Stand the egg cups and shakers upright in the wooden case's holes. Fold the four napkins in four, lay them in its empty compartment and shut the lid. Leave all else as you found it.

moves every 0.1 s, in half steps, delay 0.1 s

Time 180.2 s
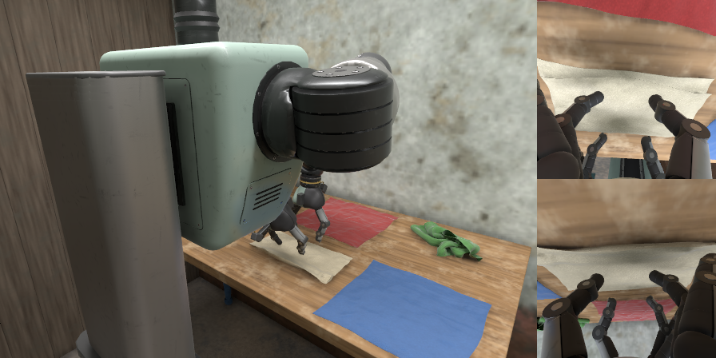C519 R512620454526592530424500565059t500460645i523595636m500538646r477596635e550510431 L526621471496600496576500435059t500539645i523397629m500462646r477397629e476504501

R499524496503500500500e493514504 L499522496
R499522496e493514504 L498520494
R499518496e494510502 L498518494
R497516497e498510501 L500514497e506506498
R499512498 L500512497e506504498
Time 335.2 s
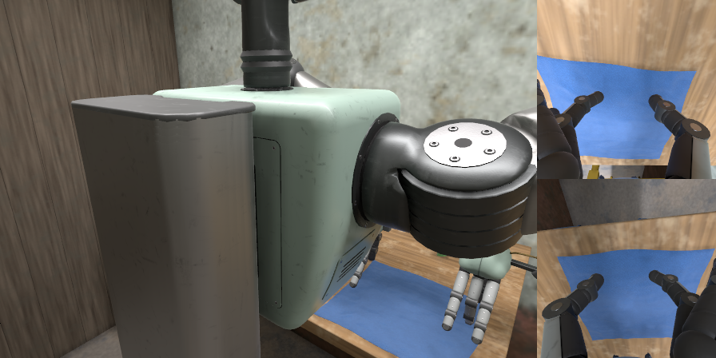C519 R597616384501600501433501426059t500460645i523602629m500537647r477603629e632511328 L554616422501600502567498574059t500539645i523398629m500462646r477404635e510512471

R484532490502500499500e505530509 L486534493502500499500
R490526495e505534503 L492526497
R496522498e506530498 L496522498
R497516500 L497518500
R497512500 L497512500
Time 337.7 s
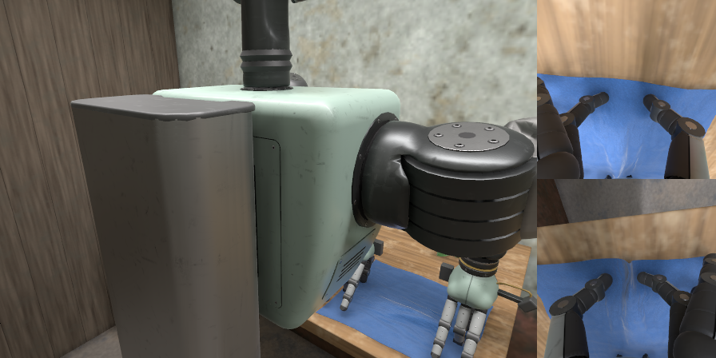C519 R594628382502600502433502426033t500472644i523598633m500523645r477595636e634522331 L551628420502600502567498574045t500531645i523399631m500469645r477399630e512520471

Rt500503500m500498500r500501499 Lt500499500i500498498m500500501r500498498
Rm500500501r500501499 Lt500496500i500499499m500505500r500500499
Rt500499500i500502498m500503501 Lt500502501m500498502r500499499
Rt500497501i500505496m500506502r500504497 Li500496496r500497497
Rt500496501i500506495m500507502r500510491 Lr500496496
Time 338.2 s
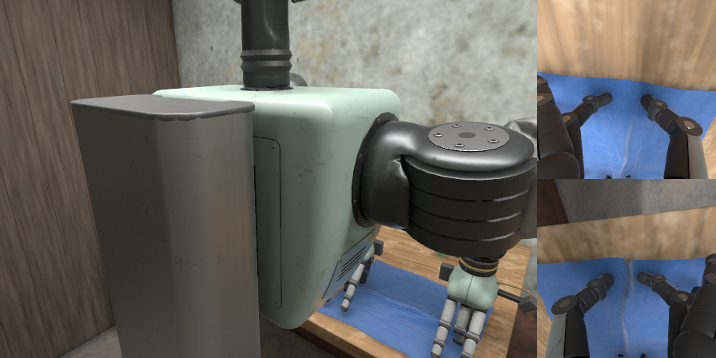C519 R594628382502600502433502426029t500474644i523597634m500521645r477594636e634522331 L551628420502600502567497574036t500528645i523401633m500474645r477400632e512520471

Rt500496501m500508502r500509492 Lt500501500m500497502
Ri500501499m500508501
Rt500497500m500508501r500504496 Lr500498498
Rm500507501 Lm500496502
Rt500502500m500499501r500503497 Lt500498500i500496497m500500501
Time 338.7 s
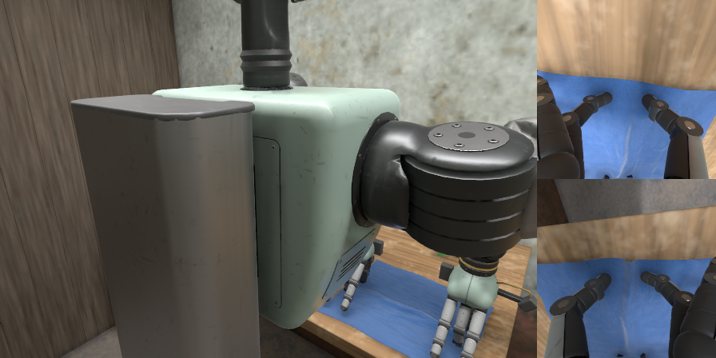C519 R594628382502600502433502426039t500470645i523601630m500527646r477599632e634522331 L551628420502600502567497574038t500530645i523401632m500474646r477400632e512520471

Rt500507499i500499500m500492499r500502498 Lt500495499i500498498m500506499r500498498
Rt500512498i500497502m500485497r500499500 Lt500499500i500497497m500500501r500497497
Rt500513497i500494505m500482495r500497503 Lt500496499i500499499m500505499r500498498
Rt500509498i500495504m500489498r500495504 Lt500501500i500498498m500498501r500496496
Ri500496503m500497500r500496503 Lm500497501r500496496
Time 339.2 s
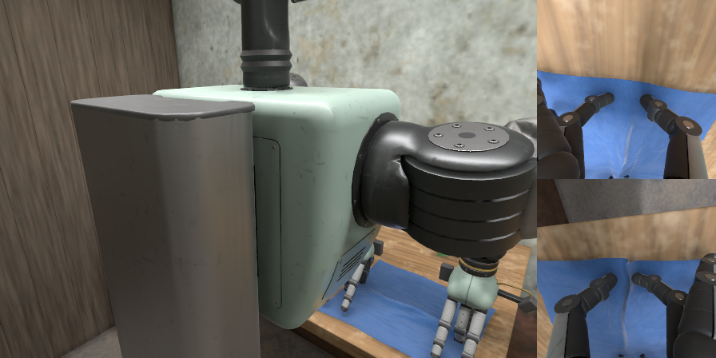C519 R594628382502600502433502426014t500480643i523594636m500512642r477595636e634522331 L551628420502600502567497574032t500527645i523398630m500477645r477402633e512520471

Rt500502500m500502502 Lm500496502r500496496
Rt500500501i500499501m500503502r500499501 Lm500496502
Ri500502499m500504502r500502498 Lm500495502
Rt500499502i500504497r500504497 Lm500495502
Ri500505496m500503501r500506496 Lr500496496
Rt500498501i500505496m500503501r500507494 Lm500494503r500494494
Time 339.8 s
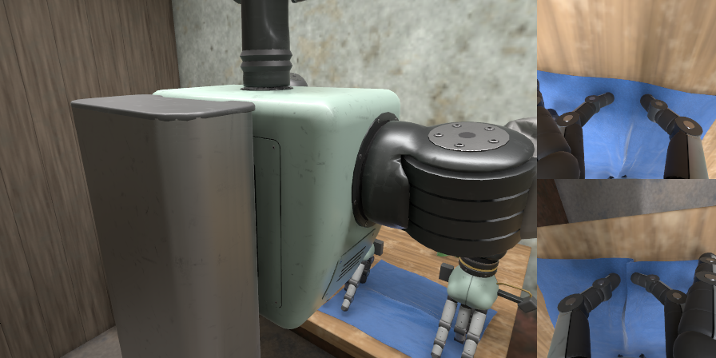C519 R594628382502600502433502426013t500483643i523593637m500514645r477591639e634522331 L551628420502600502567497574034t500528645i523397629m500476646r477402633e512520471

Ri500504496m500502501r500506495 L499504498498500501500
Ri500503498 L499506498497500503500m500493503
Rt500497501i500503498m500503501r500504497 Lr500496496
Rt500494501i500503497m500506501r500504497 Lm500492502
Rt500493501i500503497m500508501r500503497
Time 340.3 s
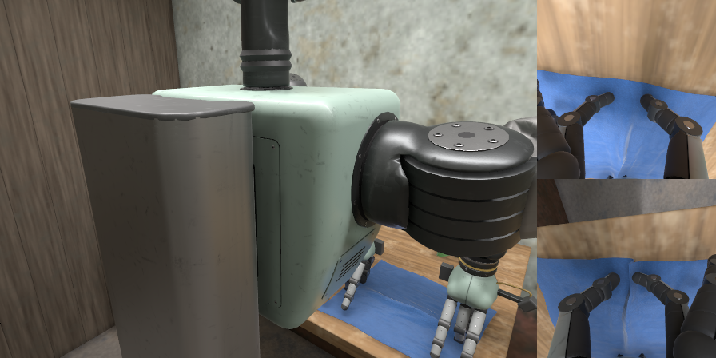C519 R594628382502600502433502426015t500482644i523599633m500515645r477599633e634522331 L551628420501600501567499574034t500528645i523397629m500476646r477401632e512520471

Rt500492501i500503497m500509501r500502498
Rt500493500m500508501 Lm500491503
Rt500494500m500507501r500504497 Lr500496496
Lm500490503
Rt500500501i500503497m500502501r500502498 Lt500499500m500496502
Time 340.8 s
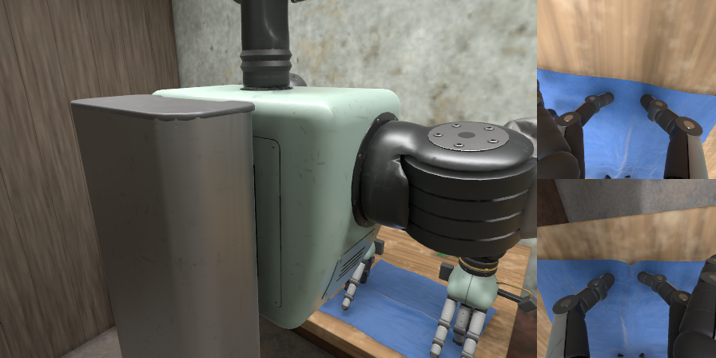C519 R594628382502600502433502426031t500474645i523599632m500523646r477601631e634522331 L551628420501600500567499574034t500528645i523397629m500476646r477402633e512520471

Rt500503500m500497500 Li500500501m500501500
Rt500510498i500500499m500487497r500495504 Lt500495499i500503503m500507498r500497498
Rt500517495i500498502m500477492r500494505 L497506500t500498500i500501500m500500501r500496496
Rt500516495i500495504m500478492r500494505 Lt500498500i500501501m500503500
Rt500510497i500495504m500490497r500494505 Lt500495499i500501501m500507499r500501501
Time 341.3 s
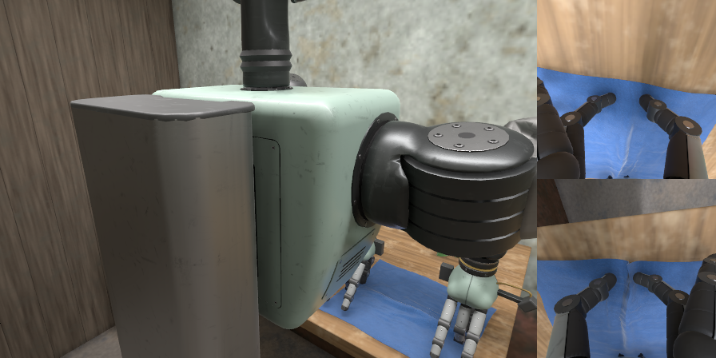C519 R594628382502600502433502426014t500480643i523597634m500512643r477599632e634522331 L551628420501600501567499574029t500526644i523400631m500479645r477400632e512520471

Rt500504500i500495503m500500502r500494504 Lt500492498i500504503m500511497r500506505
Rt500500501i500499500m500504503r500498501 Lt500489497i500506505m500515495r500506505
Rt500494503i500507495m500511505r500505496 Lt500491498i500507505m500510497r500506505
Rt500491503i500511491m500515505r500509493 Lt500496500i500507505m500503500r500507505
Ri500509492 Lt500499501m500497502
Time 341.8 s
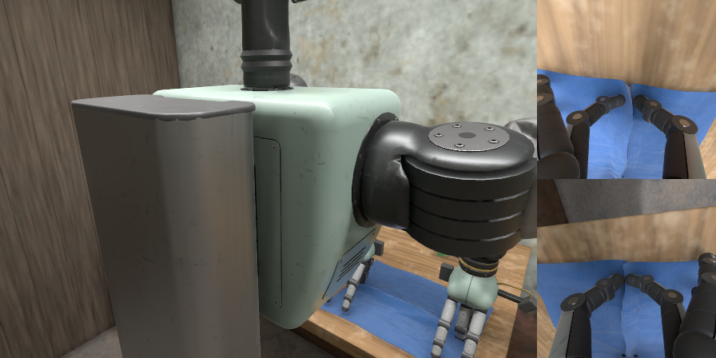C519 R594628382502600502433502426003t500487642i523593637m500507643r477594635e634522331 L551629420501600501567499574007t500517642i523406636m500493642r477404635e512520471

Rt500493502m500508502r500505496 Lt500501502i500504503m500495503
Rt500494501i500503498m500506501 Li500501501r500502501
Rt500495501i500501500m500505501 Lt500502502i500498498m500496502
Rt500499501m500502501 Li500495496r500499499
Rt500503499m500496499r500499501 Lt500503502i500496497m500496502r500496497
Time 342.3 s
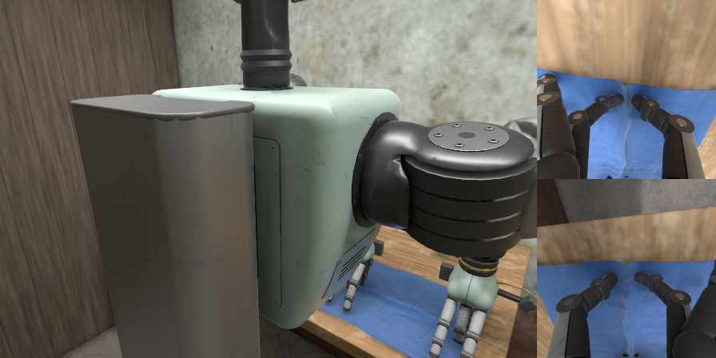C519 R594628382502600502433502426023t500478645i523603628m500519646r477603629e634522331 L551628420501600501567499574009t500516643i523410639m500489644r477411639e512520471

Rt500508498i500497503m500489497r500496503 Lt500505502i500488491m500494502r500491493
Rt500512496i500494505m500483494r500494505 Lt500506502i500490492m500492502r500489491
Ri500492506r500494505 Lm500492502r500491493
Rt500506499i500493505m500494499r500494505 Lt500507502m500492502
Rt500501501i500494505m500501502r500494505 Lm500492502
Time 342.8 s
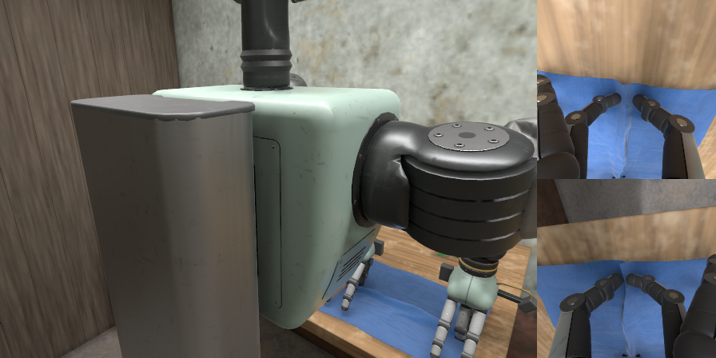C519 R594628382502600502433502426000t500487642i523597634m500505641r477598633e634522331 L551628420501600501567499574015t500518644i523404635m500485645r477400631e512520471

Rt500500501i500493504m500503502r500493505 Lt500507502m500492502r500499499
Rt500500501i500494504m500503502 Lt500503501i500493494m500496501
Rt500499501i500499500m500504502r500499500 Lt500498500i500494495m500503500r500501501
Rt500496501i500509493m500506502r500508494 L497506500t500494499i500498498m500509498r500504503
Rt500495501i500513491m500508502r500511492 Lt500491497i500504503m500514495r500506505
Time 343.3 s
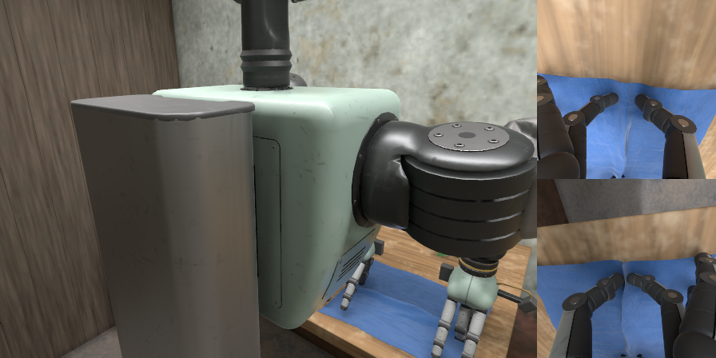C519 R594628382502600502433502426003t500488643i523588640m500508644r477590639e634522331 L551628420501600501567499574020t500520644i523400632m500482646r477398629e512520471

Rt500494502r500511491 Li500507505m500511497r500506505
Rt500495502i500507495m500505502 Lt500496499i500506505m500504499r500506505
Rt500496502m500505502 Lt500500501i500507505m500498502r500507505
Lt500501502i500507504m500496502r500507504
Rt500496501r500503498 Lt500502502i500501501m500495502r500506504
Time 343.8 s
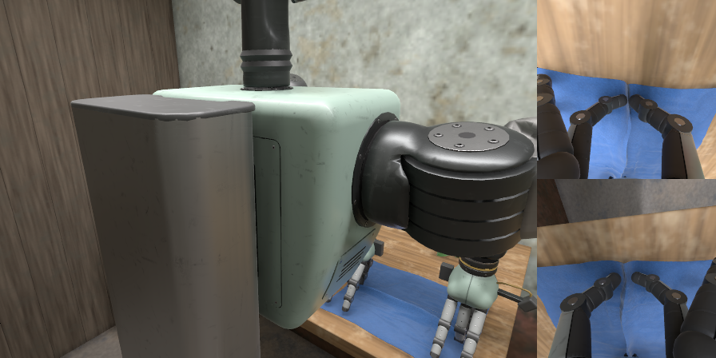C519 R594628382502600502433502426013t500483645i523602630m500514646r477600632e634522331 L551629420501600501567499574002t500513642i523407637m500493643r477406636e512520471

Ri500501499m500504502 Li500500499m500496502r500501501
Rr500503497 Li500497498r500497498
Lt500503502i500496497m500497502r500494496
Rt500501500m500501501 Lt500501501i500494496m500499501r500494496
R497504500498500501500t500503499i500501499m500497499 Lt500500501i500498499m500501500r500498499
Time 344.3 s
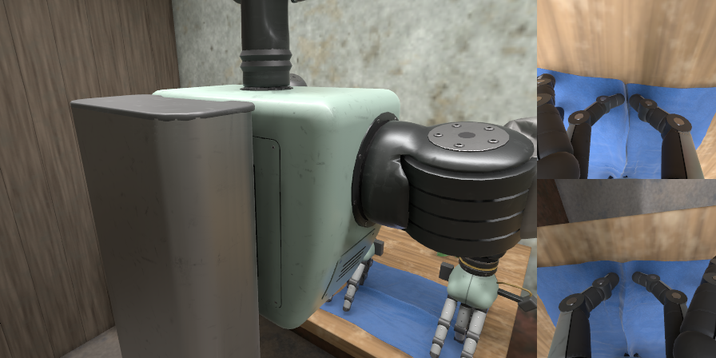C519 R594628382502600502433502426016t500481645i523601630m500515646r477602630e634522331 L551628420501600501567499574005t500513643i523409638m500490645r477409638e512520471

Rt500508497i500499500m500490496r500496503 Lt500498500i500501501m500504499r500501501
R499504498498500501500t500514494i500497503m500480491r500494505 Lt500492497m500513494r500504503
Rt500520491i500495504m500473485r500494505 Lt500485493m500522488r500505503
Ri500494504m500479488r500494505 Lt500483493i500503502m500523487r500506504
Rt500516493i500494505r500494505 Lt500484493i500504503r500507504
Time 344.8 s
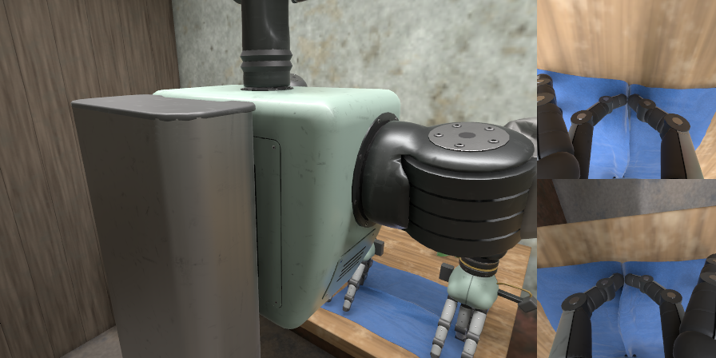C519 R594629382501600501433501426000t500488642i523597634m500505642r477598633e634522331 L551629420501600501567499574000t500511643i523407637m500494644r477408638e512520471

Ri500493505r500493505 Li500505503r500507504
Ri500493504r500493504 Lt500484492i500504503m500524486r500506503
Ri500495503r500493504 Lr500506503
Ri500496502m500478488r500493504 Li500503502r500505503
Ri500495503r500493504 Li500500499r500504502
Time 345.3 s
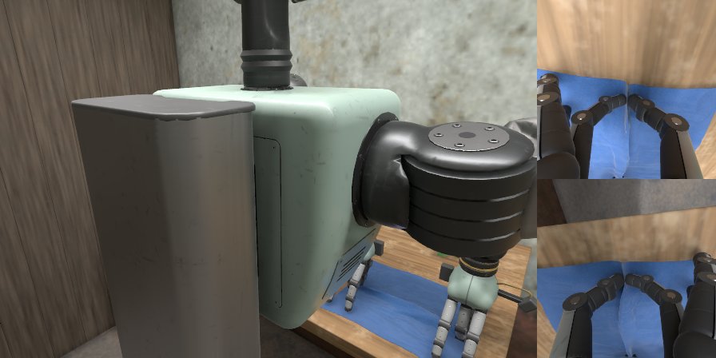C519 R594629382501600501433501426000t500489643i523587641m500505643r477588640e634522331 L551629420501600501567499574000t500510643i523411640m500493644r477418643e512520471

Rr500493504 Li500499499r500503501
Rt500516492i500496502r500494503 Li500501500r500502501
Li500505503r500502501
Li500505503
R498496501i500498501 L497498500i500504502
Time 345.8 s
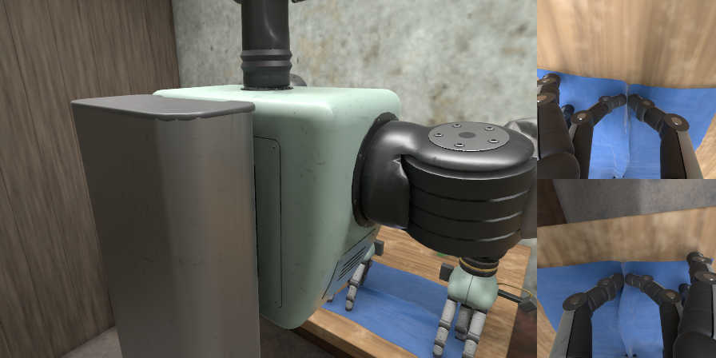C519 R594628382501600501433501426000t500488643i523581644m500505643r477579645e634522331 L551628420501600501567499574000t500510643i523414642m500493644r477420644e512520471

R498490501i500498501r500499500 L497490500
R498482501 L499482498i500502501
R497476500 L499478498i500502501
R497476500i500499500 L499476498498500501500i500502501e496478498
R497478500 L499476498
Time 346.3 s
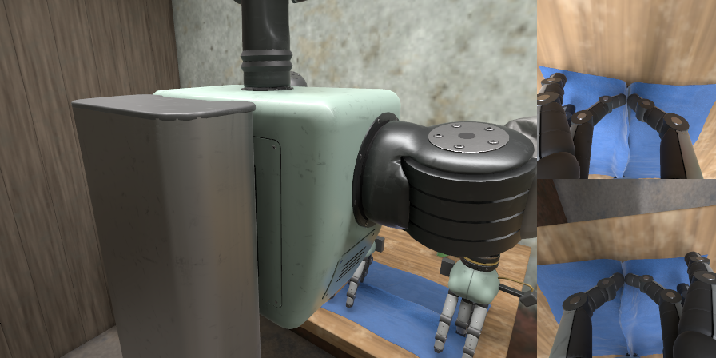C519 R594626382501600501433501426000t500488643i523579645m500505643r477577645e633520330 L551626420501600501567499574000t500510643i523419644m500493644r477422645e511518471

R498480501498500501500i500499500 L499478498
R498482501 L499482498i500501500
L497490500
R499496498 Li500501500
Li500501500
